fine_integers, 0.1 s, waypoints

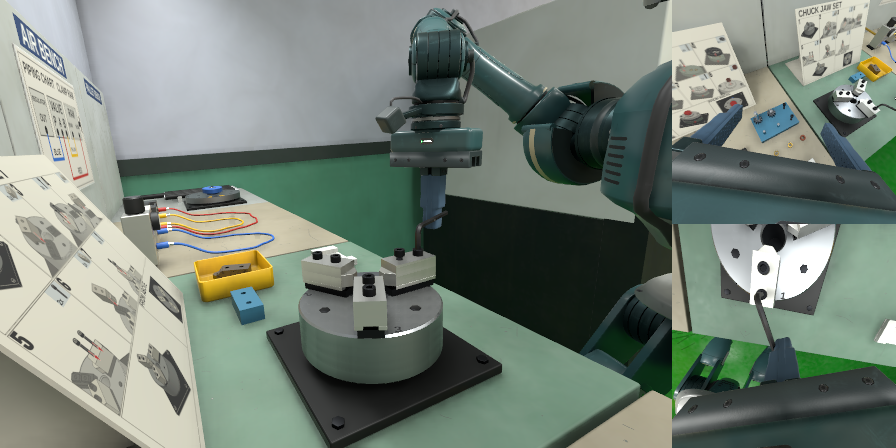R 398 -96 145, 3 1 -100, 62 -79 1, 0. L 397 317 316, 76 -25 -61, -40 -91 -13, 110. Base. Camera 623 344 263, -19 -95 -24, -98 21 -6
39829,-9557,14493,-29687,-10223,-563,0,39698,31744,31639,26775,-6601,13599,11000,0,0,0

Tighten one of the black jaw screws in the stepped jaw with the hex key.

38556,-9016,14591,-29577,-10411,12,0,39324,31757,31805,26746,-6604,13662,11000,-68,-12,3
